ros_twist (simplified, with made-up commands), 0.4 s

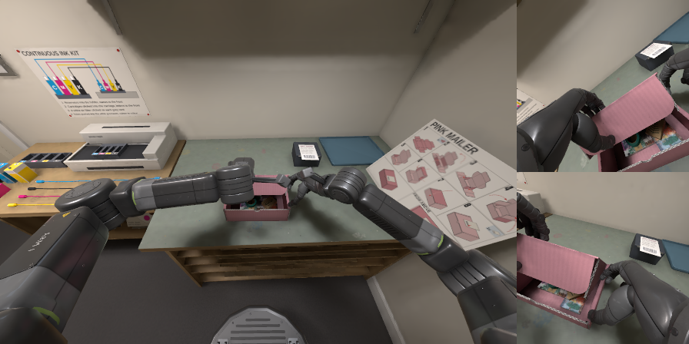R 479 -118 90, -1 48 -88, 100 0 -1, 64, tips 17 8 125, 23 86 126, 6 87 125, -10 40 66, -21 39 60. L 483 27 158, 27 0 -96, -96 0 -27, 50, tips 14 -14 125, 21 -79 125, 4 -79 126, -13 -79 122, -28 -81 109. Base. Head -1 42. Camera 97 -2 577, 72 -1 -70, -1 -100 0

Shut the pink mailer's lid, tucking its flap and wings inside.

right_twist: {linear: {x: 0.000, y: 0.000, z: 0.000}, angular: {x: 0.00, y: 0.00, z: 0.00}}
right_gripper: {position: 0.050}
right_thumb: {thumb_x: 0.020, thumb_y: 0.022, thumb_z: -0.001}
right_index: {index_x: -0.001, index_y: -0.011, index_z: -0.001}
right_middle: {middle_x: 0.000, middle_y: -0.011, middle_z: 0.000}
right_ring: {ring_x: 0.002, ring_y: 0.000, ring_z: -0.007}
right_little: {little_x: 0.001, little_y: 0.002, little_z: -0.005}
left_twist: {linear: {x: -0.041, y: -0.001, z: -0.062}, angular: {x: -0.01, y: -0.63, z: -0.01}}
left_gripper: {position: 0.047}
left_thumb: {thumb_x: 0.002, thumb_y: -0.004, thumb_z: -0.003}
left_index: {index_x: 0.000, index_y: 0.000, index_z: 0.000}
left_middle: {middle_x: 0.000, middle_y: 0.000, middle_z: 0.000}
left_ring: {ring_x: 0.000, ring_y: 0.000, ring_z: 0.000}
left_little: {little_x: 0.000, little_y: 0.000, little_z: 0.000}
cmd_vel: {linear: {x: 0.000, y: 0.000}, angular: {z: 0.000}}
head: {pan: 0.00, tilt: 0.00}
